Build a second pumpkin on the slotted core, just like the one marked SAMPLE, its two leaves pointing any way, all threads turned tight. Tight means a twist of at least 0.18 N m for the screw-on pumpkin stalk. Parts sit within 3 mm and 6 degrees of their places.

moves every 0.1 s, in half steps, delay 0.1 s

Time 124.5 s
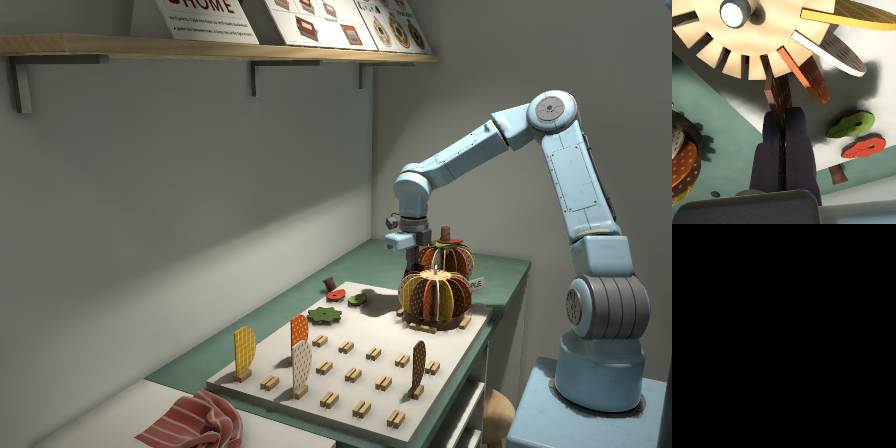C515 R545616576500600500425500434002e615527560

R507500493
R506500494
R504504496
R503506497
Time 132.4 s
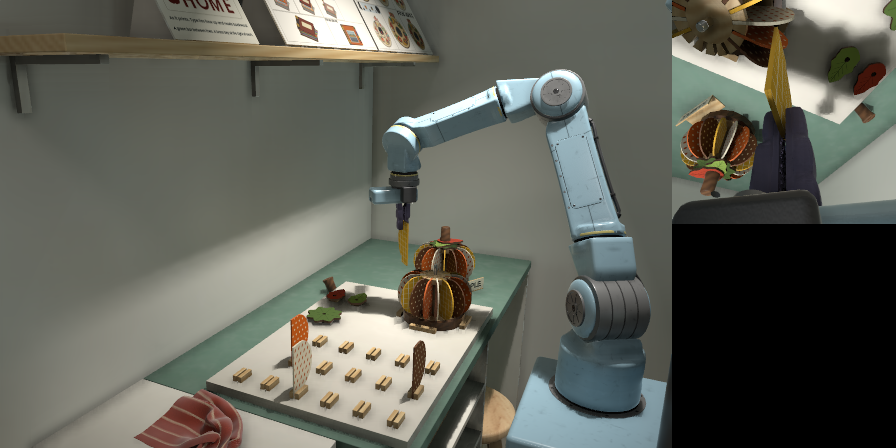C515 R543590577499600500403499474002e614516544

R546504544499488499500
R526516525500492497500
R513534510
R504560499
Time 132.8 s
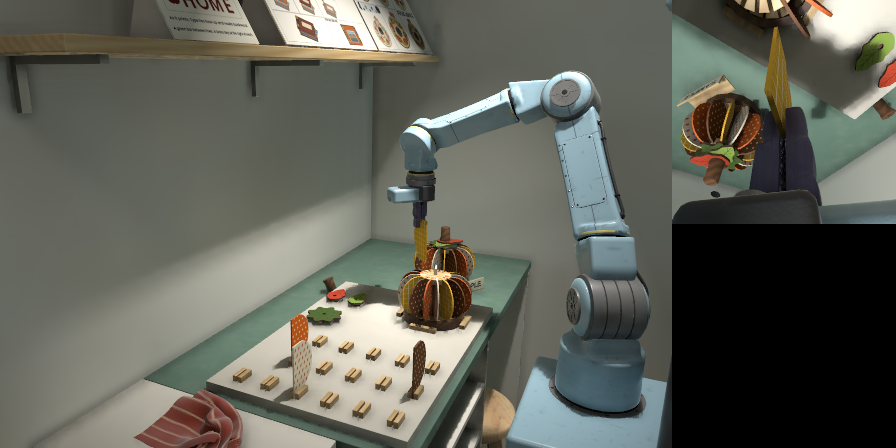C515 R550593584500600499405500468002e617517547

R501582496
R501588493
R503582491
R503560491
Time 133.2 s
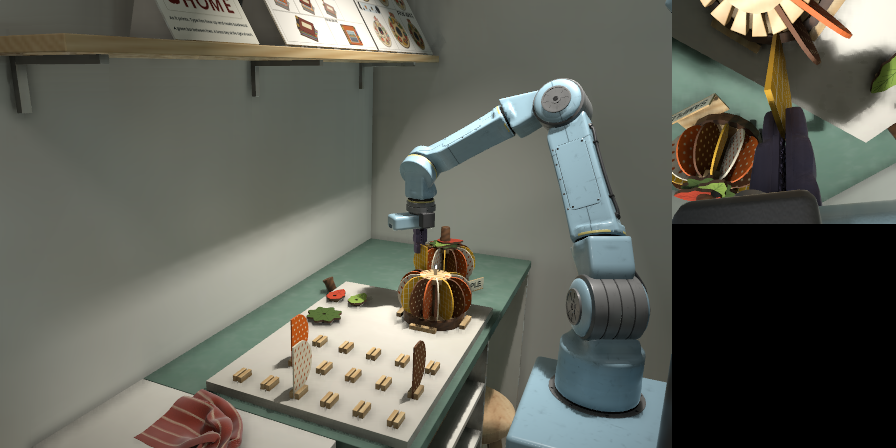C515 R550611583501600499405500468002e615522554

R501536496
R500514497
hold
hold
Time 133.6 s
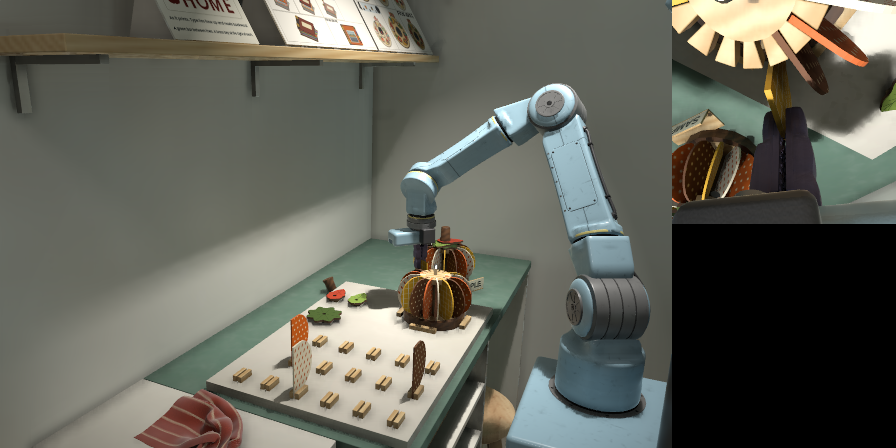C515 R550616582500600499405500468002e614523555

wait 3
R501500501
hold
R501500501
hold
hold
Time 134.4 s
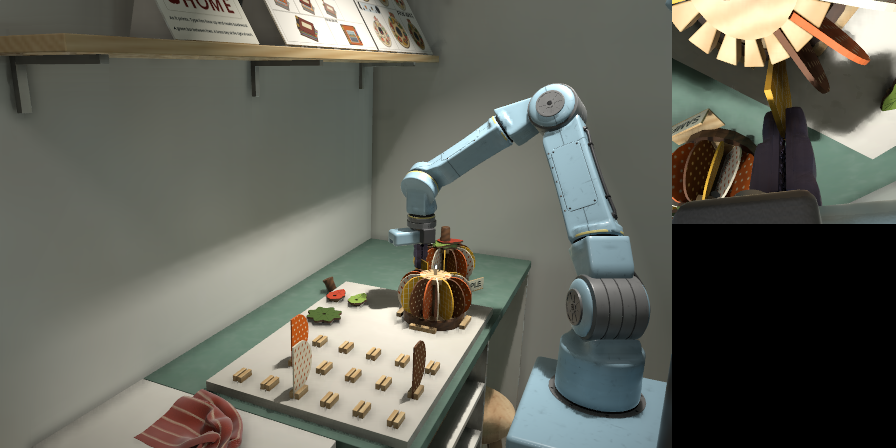C515 R550616582500600499405500468002e615523555

hold
R501500499500500503500
R501500496
R501500493
R501500490
